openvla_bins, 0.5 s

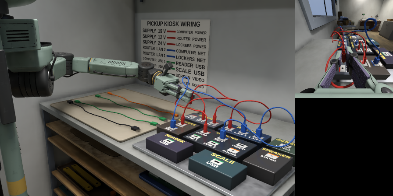R 155 -8 1017, 66 43 -62, -74 19 -65, 10. Base. Camera 1207, -1 -96 -28

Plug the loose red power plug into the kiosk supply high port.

135 143 131 126 129 126 0 128 128 128
